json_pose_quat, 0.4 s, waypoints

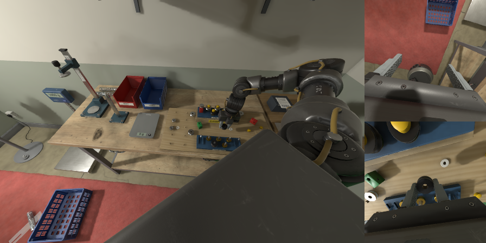R 340 -509 77, 2 0 -100, -62 -79 -1, 38. L 447 758 215, 1 0 -100, 79 -61 1, 110. Base. Head -32 52. Camera 89 -41 696, 54 -33 -78, -54 -84 -1
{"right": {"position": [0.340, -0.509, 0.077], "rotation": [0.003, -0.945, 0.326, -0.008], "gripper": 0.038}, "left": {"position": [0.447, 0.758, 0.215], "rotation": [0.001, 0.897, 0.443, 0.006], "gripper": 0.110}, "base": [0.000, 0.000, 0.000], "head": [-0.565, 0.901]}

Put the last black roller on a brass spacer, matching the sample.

{"right": {"position": [0.267, -0.450, 0.100], "rotation": [0.003, -0.945, 0.326, -0.004], "gripper": 0.028}, "left": {"position": [0.447, 0.759, 0.215]}}
